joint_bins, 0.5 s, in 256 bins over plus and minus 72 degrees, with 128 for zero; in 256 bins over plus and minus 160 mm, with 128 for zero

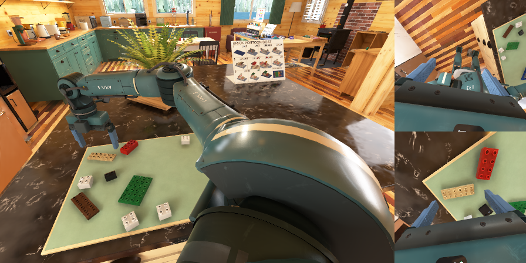R joints 96 42 -103 60 -82 84 85, 583 -353 72, 0 0 -100, -93 -37 0, 110. L joints 163 29 -114 81 -31 115 -128, 312 164 487, 0 0 -100, 0 -100 0, 110. Torso joints 432. Base. Head -64 35. Camera 68 -79 457, 36 -73 -57, -90 -44 0

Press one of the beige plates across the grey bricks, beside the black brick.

126 125 128 125 127 126 130 255 128 128 128 128 128 128 128 255 128 128 128 128 128 128
